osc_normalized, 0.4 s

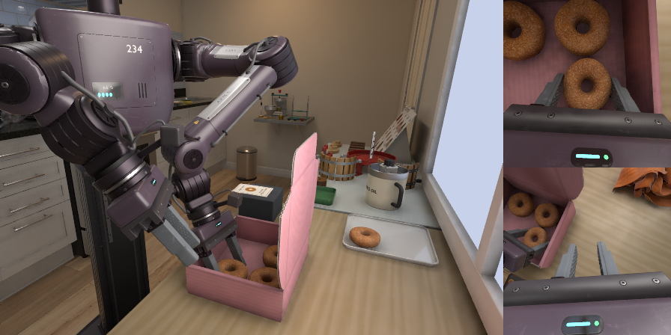R 547 -59 184, 31 48 -82, 84 -55 0, 30. L 449 86 19, 45 17 -87, 35 -94 0, 67. Base. Camera 887 -230 424, -73 61 -30, 64 77 2

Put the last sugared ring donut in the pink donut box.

[0.000, 0.000, 0.000, 0.000, 0.000, 0.000, 0.46, 0.000, 0.000, 0.000, 0.000, 0.000, 0.000, -0.50, 0.000, 0.000, 0.000]
